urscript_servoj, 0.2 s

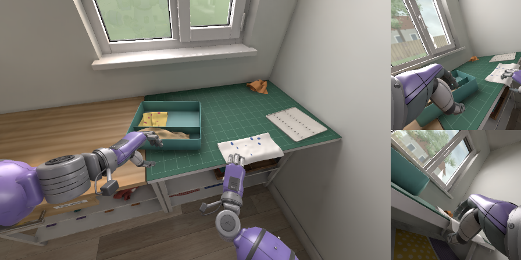R joints 26 22 -48 98 -82 -63 101, 494 -127 -2, 79 -21 -57, 55 -15 82, 46, tips 15 16 125, 21 77 126, 4 77 125, -13 77 122. L joints 64 75 -67 137 4 -35 86, 442 139 132, 31 -39 -87, -89 21 -41, 46, tips 15 -17 124, 21 -77 125, 4 -77 125, -13 -78 122. Torso joints 429. Base. Head 2 45. Camera 168 3 514, 71 3 -71, 4 -100 0
servoj([0.4557, 0.3847, -0.8398, 1.7110, -1.4300, -1.1078, 1.7580]) # right
rq_move(133) # right
set_thumb([0.015, 0.016, 0.125]) # right
set_index([0.021, 0.077, 0.126]) # right
set_middle([0.004, 0.077, 0.125]) # right
set_ring([-0.013, 0.077, 0.122]) # right
servoj([1.1257, 1.3111, -1.1779, 2.3977, 0.0715, -0.6186, 1.5031]) # left
rq_move(134) # left
set_thumb([0.015, -0.017, 0.124]) # left
set_index([0.021, -0.077, 0.125]) # left
set_middle([0.004, -0.077, 0.125]) # left
set_ring([-0.013, -0.078, 0.122]) # left
set_torso([0.429])
set_base([0.000, 0.000, 0.0000])
set_head([0.0363, 0.7837])

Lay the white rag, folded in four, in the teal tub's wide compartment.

servoj([0.4835, 0.3852, -0.8369, 1.6919, -1.4075, -1.0955, 1.7567]) # right
servoj([1.1266, 1.3126, -1.1771, 2.3993, 0.0723, -0.6186, 1.5033]) # left
set_thumb([0.015, -0.016, 0.124]) # left
set_head([0.0341, 0.7838])
